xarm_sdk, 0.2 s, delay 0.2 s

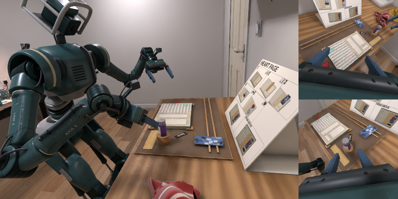R 470 -207 131, 41 64 -65, 85 -52 3, 56. L 452 210 193, 52 -54 -66, -73 -68 -1, 110. Base. Camera 641 -740 399, -27 91 -32, 96 25 -11
right.set_servo_cartesian([469.9, -207.2, 130.6, 177.8, -49.1, 60.4])
right.set_gripper_position(433)
left.set_servo_cartesian([452.2, 209.5, 192.6, -179.4, -48.4, -47.3])
left.set_gripper_position(850)
base.move(0.0, 0.0, 0.0)

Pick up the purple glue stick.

right.set_servo_cartesian([486.2, -179.9, 113.4, 180.0, -50.5, 62.7])
left.set_servo_cartesian([452.1, 209.2, 192.6, -179.4, -48.4, -47.4])
base.move(-0.1, 0.2, 0.0)
